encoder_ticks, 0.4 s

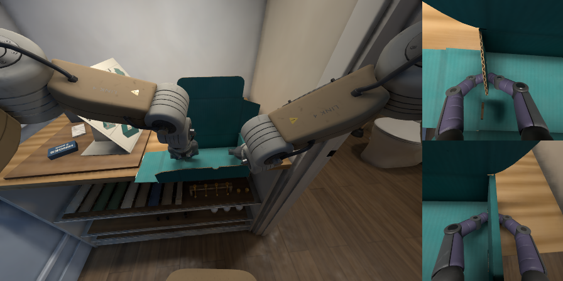R joints 122 -1 -126 109 -64 -31 -74, 519 -116 25, 75 -2 -66, 3 -100 7, 5, tips 0 -15 143, 0 6 145. L joints 118 2 -114 96 -69 -7 -75, 494 98 16, 48 5 -88, 19 -98 5, 0, tips 0 -3 142, 0 -17 142. Torso joints 356. Base. Head 1 40. Camera 119 0 415, 76 1 -65, 2 -100 0
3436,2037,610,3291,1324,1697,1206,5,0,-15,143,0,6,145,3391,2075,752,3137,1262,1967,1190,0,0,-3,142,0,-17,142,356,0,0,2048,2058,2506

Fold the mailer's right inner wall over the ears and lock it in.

3405,1987,584,3292,1285,1630,1290,0,0,-16,143,0,-3,141,3375,2077,743,3133,1276,1960,1184,0,0,-8,139,0,-5,140,355,0,0,2048,2057,2507
